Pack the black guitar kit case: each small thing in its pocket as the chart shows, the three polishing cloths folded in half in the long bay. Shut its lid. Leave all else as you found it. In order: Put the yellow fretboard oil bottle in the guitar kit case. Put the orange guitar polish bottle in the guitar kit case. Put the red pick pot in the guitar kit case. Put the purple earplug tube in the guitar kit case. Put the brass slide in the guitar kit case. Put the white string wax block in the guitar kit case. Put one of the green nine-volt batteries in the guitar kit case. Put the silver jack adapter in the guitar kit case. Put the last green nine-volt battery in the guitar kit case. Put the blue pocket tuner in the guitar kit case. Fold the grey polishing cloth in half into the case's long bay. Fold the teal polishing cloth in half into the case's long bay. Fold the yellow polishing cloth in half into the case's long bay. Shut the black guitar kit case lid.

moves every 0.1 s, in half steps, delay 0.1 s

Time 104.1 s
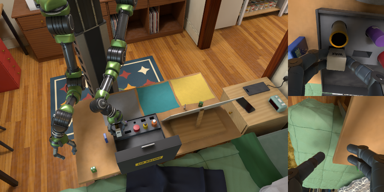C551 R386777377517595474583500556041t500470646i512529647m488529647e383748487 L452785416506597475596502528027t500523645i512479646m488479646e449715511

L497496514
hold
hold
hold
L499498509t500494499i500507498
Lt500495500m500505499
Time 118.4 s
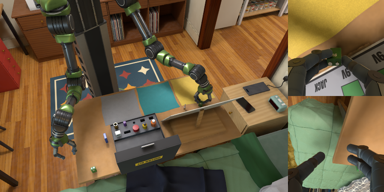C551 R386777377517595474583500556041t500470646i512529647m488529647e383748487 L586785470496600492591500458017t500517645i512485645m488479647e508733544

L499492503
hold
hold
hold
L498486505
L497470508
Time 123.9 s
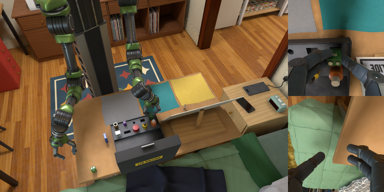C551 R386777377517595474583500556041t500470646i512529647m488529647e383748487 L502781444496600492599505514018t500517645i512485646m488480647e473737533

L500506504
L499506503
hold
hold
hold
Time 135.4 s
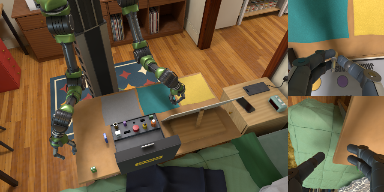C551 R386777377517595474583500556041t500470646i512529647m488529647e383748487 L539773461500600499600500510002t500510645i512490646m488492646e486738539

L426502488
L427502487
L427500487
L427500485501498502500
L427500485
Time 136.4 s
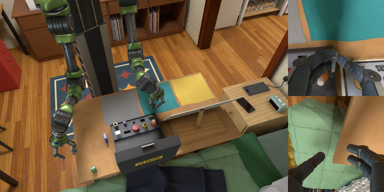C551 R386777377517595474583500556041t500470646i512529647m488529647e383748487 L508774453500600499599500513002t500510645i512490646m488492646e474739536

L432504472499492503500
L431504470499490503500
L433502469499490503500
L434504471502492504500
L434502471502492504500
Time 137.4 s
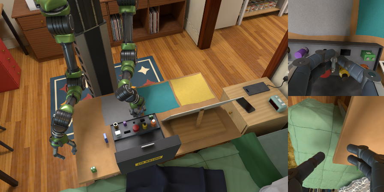C551 R386777377517595474583500556041t500470646i512529647m488529647e383748487 L479776439496600499597504525002t500510645i512490646m488492646e464730523

L481532486
L490524491
L497516497
hold
hold
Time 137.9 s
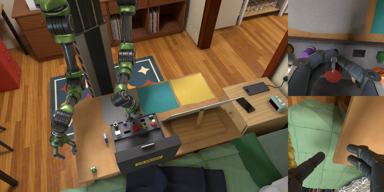C551 R386777377517595474583500556041t500470646i512529647m488529647e383748487 L475782436496600499597504525002t500510645i512490646m488492646e463727520

hold
L500500504
L500504504
L502508504
L502510506
L502510506
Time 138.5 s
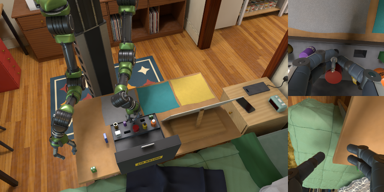C551 R386777377517595474583500556041t500470646i512529647m488529647e383748487 L475783435496600499597504525002t500510645i512490646m488492646e463727520

L500510504
L500508504
hold
L502502504
hold
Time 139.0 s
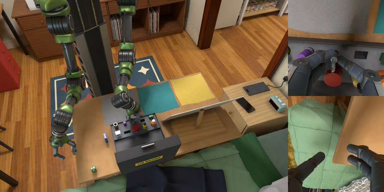C551 R386777377517595474583500556041t500470646i512529647m488529647e383748487 L475784435496600499597504525002t500510645i512490646m488492646e463727520

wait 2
L500500504
hold
L500502504
L500504504
L500508504
L500508504
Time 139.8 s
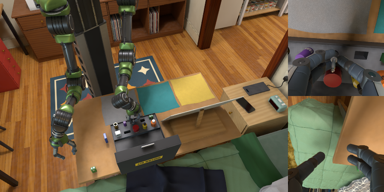C551 R386777377517595474583500556041t500470646i512529647m488529647e383748487 L475785435496600499597504525002t500510645i512490646m488492646e463727520

Lm500501500
hold
hold
L500502506
Lt500497499i500504498
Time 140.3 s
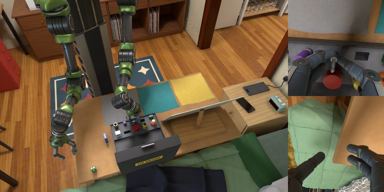C551 R386777377517595474583500556041t500470646i512529647m488529647e383748487 L475786435496600499597504525002t500510645i512490646m488492647e463727520

L502504506t500498499
L502504504
L500506504i500503499
L500504504
hold
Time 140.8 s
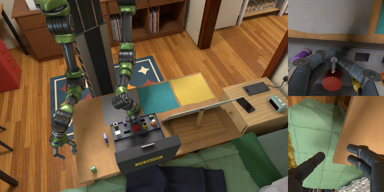C551 R386777377517595474583500556041t500470646i512529647m488529647e383748487 L475787435496600499597504525002t500511645i512490646m488492647e463727520

L500502504
hold
hold
hold
Lt500498500m500501500
Lt500499500i500501500m500501500
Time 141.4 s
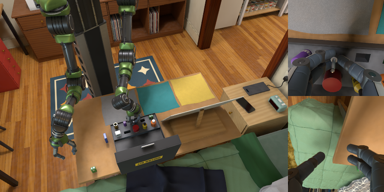C551 R386777377517595474583500556041t500470646i512529647m488529647e383748487 L475788435496600499597504525002t500511645i512490646m488492647e463727520

Lt500501500i500499500m500499500
Lt500502500i500498500m500498500
Lt500504500i500496500m500496500
Lt500505500i500495500m500495500
Lt500506500i500493500m500491500
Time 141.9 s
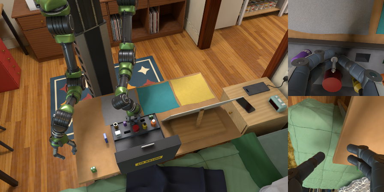C551 R386777377517595474583500556041t500470646i512529647m488529647e383748487 L475787435496600499597504525006t500513645i512488646m488490647e463727520

Lt500504500i500496500m500493500
Lm500496500
hold
hold
hold
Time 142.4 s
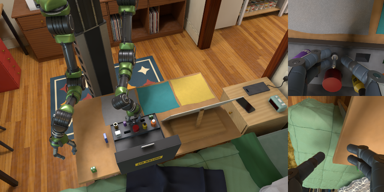C551 R386777377517595474583500556041t500470646i512529647m488529647e383748487 L475787435496600499597504525018t500518645i512483646m488483647e463727520

hold
hold
hold
hold
hold
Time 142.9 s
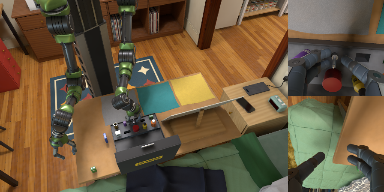C551 R386777377517595474583500556041t500470646i512529647m488529647e383748487 L475787435496600499597504525018t500518645i512483646m488483647e463727520

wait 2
R499492503e505486481 L500490504e506470478
R499478503e505472481 L500476504e506456478
R499460503e505454481 L500460504e506440478
R500444504e507444480 L500446506e506430478
R500432504e506438478 L500434506e506426478
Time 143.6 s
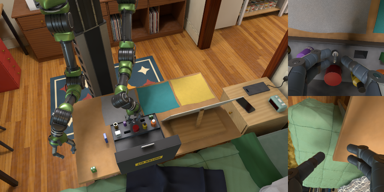C551 R386771377517595474583500556041t500470646i512529647m488529647e383743487 L475782435496600499597504525018t500518645i512483646m488483647e463722520

R500436504e506438478 L500436506e506424478
R501440502e506438478 L500440504e506424478
R501446502e507440480 L500446504e506424478
R499446503e507440480 L500446504e506426478
R500446504e505440481 L500446506e506426478
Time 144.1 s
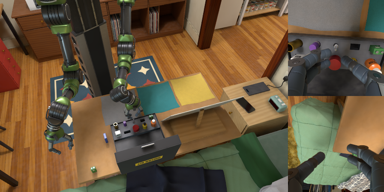C551 R386758377517595474583500556041t500470646i512529647m488529647e383731486 L475768435496600499597504525018t500518645i512483646m488483647e463710520

R500446504e505440481 L500446506e506424478
R500446504e505440481 L500446506e507424475
R500450504e505440481 L500450504e507424475
R499462503e506442482 L500460504e507424475
R499476503 L500476504
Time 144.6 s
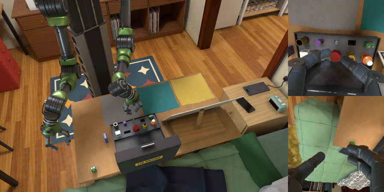C551 R386747377517595474583500556041t500470646i512529647m488529647e383719487 L475757435496600499597504525018t500518645i512483646m488483647e463699521

hold
hold
hold
hold
hold
R507504501500502500500 L513498516499502498500t500501500i500499500m500499499
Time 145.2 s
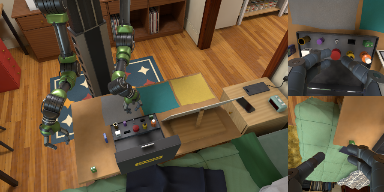C551 R386746377517595474583500556041t500470646i512529647m488529647e383717487 L475756435496600499597504525018t500518645i512483646m488483647e463697521

R514510498503504501500 L525500529499506498500t500503500i500497500m500497499
R526518494503506501500 L542502543499512498500m500497500
R533522491503506501500i500499500m500499500 L555502553500518500500t500504500i500496500m500496500
R538526487503508501500 L564502565499520498500
R541528485503508503500t500501500 L570502569501522497500t500504500i500496500m500496500
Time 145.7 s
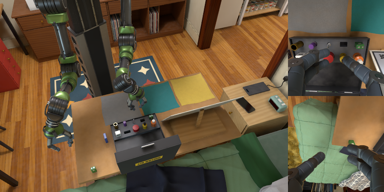C551 R391750375516596475585500553041t500470646i512528647m488529647e384716484 L484756443496600499599504516026t500522645i512479647m488479646e466704530

R543530484503508503500 L571502572501522497500
R543530484503508503500m500499500 L573502571499524498500t500504500i500496500m500496500
R543530484503508501500 L572502574499522498500
R545530483503510501500i500499500 L571502572499522498500t500504500i500496500m500496500
R544530486503510501500 L571502572499522498500
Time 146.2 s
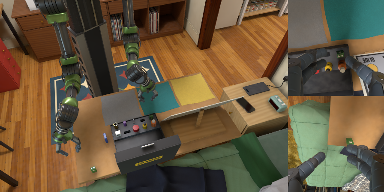C551 R400756370513596477588500547039t500471646i512528647m488528647e388714478 L500757458497600500600503500036t500527646i512474647m488474646e471713546

R543530484503510503500t500501500m500499500 L570502570499522498500t500504500i500496500m500496500
R543530484503508503500 L571502572501524497500
R543530484505508502500 L571502572501524497500t500503500i500496500m500496500
R544530486504508500500 L573504571499524498500t500503500
R542532487503510501500t500501500i500499500m500499500 L571504572499522498500t500504500i500496500m500496500
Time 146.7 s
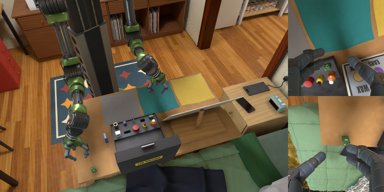C551 R410763366510597479591500541038t500472646i512527647m488527647e394709471 L516757473498600500598502482045t500532646i512469647m488469647e473718560

R540532488503508501500 L571504572499522498500i500496500
R538534487503508503500 L572502574499522498500t500503500i500496500m500496500
R530540490 L573502571499522498500t500503500i500496500m500496500
R527544493 L570502570498522496500t500504500i500496500m500496500
R518542497 L565502564498520496500
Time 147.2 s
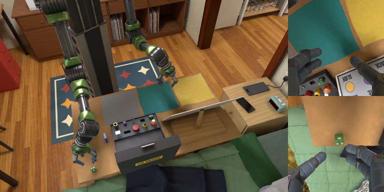C551 R418772363507598481593500536036t500473646i512526647m488526647e399704463 L532757488499600500594501466055t500537646i512464647m488464647e473720571

R513536499 L554504558501518497500m500498500
R507528501 L542502543501514497500
R505520502 L528502532t500501500i500499500m500499500
L516502517499504498500
R500504504 L506500508500502500500
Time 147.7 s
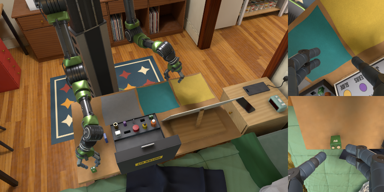C551 R420778362507598481593500536036t500473646i512526647m488526647e401701460 L540758496501600500590499457059t500539646i512463647m488463646e473721575

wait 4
L499502503
hold
L499504503
hold
hold
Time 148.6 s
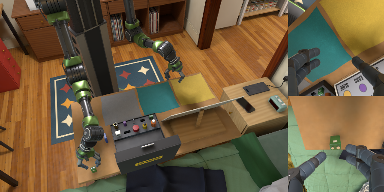C551 R420778361507598481593500536036t500473646i512526647m488526647e401701460 L541758496500600500590500457059t500539646i512462647m488463646e473721575

hold
R498500505
R496504506i500499500
R495510504
R495514504t500501500m500499500
R496518506
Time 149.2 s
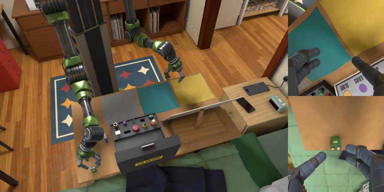C551 R420780361507598481593500537036t500473646i512526647m488526647e401700459 L541758496500600500590500457059t500539646i512462647m488463646e473721575

R496518506i500498500
R494520507i500499500
R494518507
R495516509
R493512509t500501500m500499500
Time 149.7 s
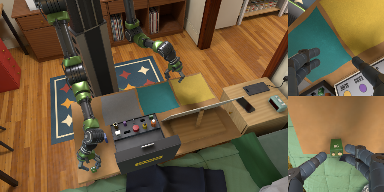C551 R420785361507598481593500536034t500474646i512525647m488525647e402697456 L541758496500600500590500457059t500539646i512462647m488463646e473721575

R494506511
R494502511
hold
hold
hold
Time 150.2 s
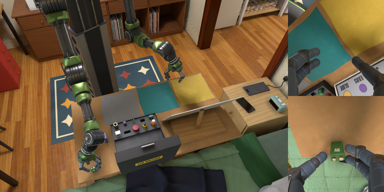C551 R420788361507598481593500536033t500475646i512525647m488524647e403696454 L541758496500600500590500457059t500539646i512462647m488463646e473721575

R495492513
hold
Rt500505500i500494500m500495500
hold
Rt500505500i500494500m500495500
Rt500505500i500494500m500495500
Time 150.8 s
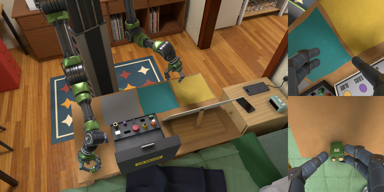C551 R420788361507598481593500536026t500478646i512521647m488521647e403696455 L541758496500600500590500457059t500539646i512462647m488463646e473721575

Rt500501500i500499500m500495500
Rt500502499i500498499m500498499
Rt500506498i500495498m500497499
Rt500508497i500494498m500496498
Rt500506498i500495499
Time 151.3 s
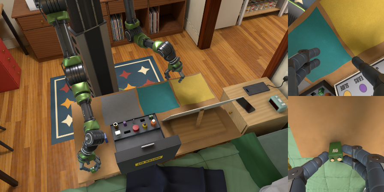C551 R420788361507598481593500536021t500480645i512519647m488519647e403696455 L541758496500600500590500457059t500539646i512462647m488463646e473721575

Rt500506498i500495498
hold
Ri500494498
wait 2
Rt500506498
Rm500495498
R496490512
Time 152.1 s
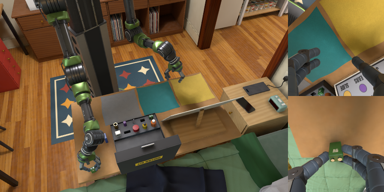C551 R420788361507598481593500536021t500480645i512519647m488519647e403696455 L541758496500600500590500457059t500539646i512462647m488463646e473721575

hold
Rt500507498m500495499
hold
hold
R496478510497498499500
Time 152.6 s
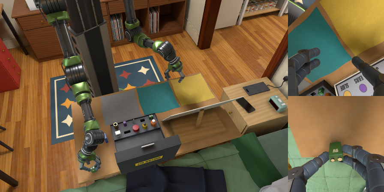C551 R420787361507598481593500536021t500481645i512519647m488519647e403697455 L541758496500600500590500457059t500539646i512462647m488463646e473721575

R496462510497496499500
R495442513497490499500
R495428515499486498500
R498418522500482500500i500493498m500494498
R503416533500482500500
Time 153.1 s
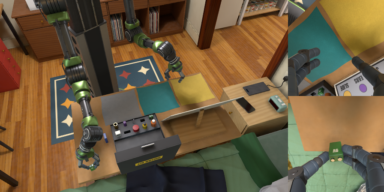C551 R420777362509598481591500542021t500481645i512519647m488519647e399704464 L541758496500600500590500457059t500539646i512462647m488463646e473721575

R512434556500482500500
R521458578500482500500
R528480592500484500500
R529492596500484500500
R529496596500486500500
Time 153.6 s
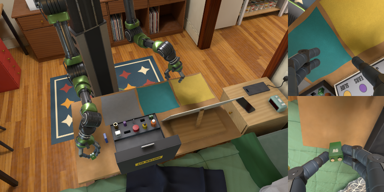C551 R423766376511598482584500554021t500480645i512518647m488519646e396713480 L541758496500600500590500457059t500539646i512462647m488463646e473721575

R529498596500486500500
R529498596500486500500
R529498596502486499500
R529496596502486499500
R531496595501486497500
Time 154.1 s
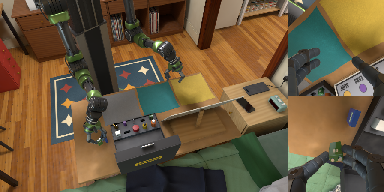C551 R430766396513598483578500562021t500480645i512518647m488519646e392719496 L541758496500600500590500457059t500539646i512462647m488463646e473721575

R532498597499486498500
R534498596500486500500
R538500592
R546502585
R555504579502500499500
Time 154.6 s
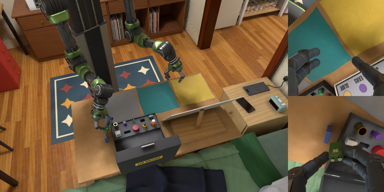C551 R438765416515598484572500569021t500480645i512518647m488519646e387721507 L541758496500600500590500457059t500539646i512462647m488463646e473721575

R560508577502504499500
R564508575502506499500
R566508575500508500500
R567508574500508500500
R567508574500508500500
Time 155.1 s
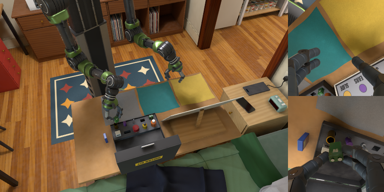C551 R452766432514598484575500566021t500480645i512518647m488519646e388721509 L541758496500600500590500457059t500539646i512462647m488463646e473721575

R569510571
R571512566501508497500
R573514550501518497500
R571518535502528499500
R573522519502534499500
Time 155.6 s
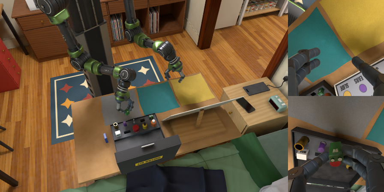C551 R468769445513597482580500560021t500480645i512518647m488519646e397719507 L541758496500600500590500457059t500539646i512462647m488463646e473721575

R573524509500536500500
R570526501500538500500
R564524497500538500500
R552524485502536499500 L496500502
R541522474504530498500
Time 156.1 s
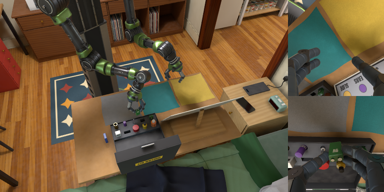C551 R483774446507598479594500535021t500480645i512518647m488519646e416713500 L541758496500600500590500457059t500539646i512462647m488463646e473721575

R525518472504522498500
R513514475501516497500
hold
hold
hold
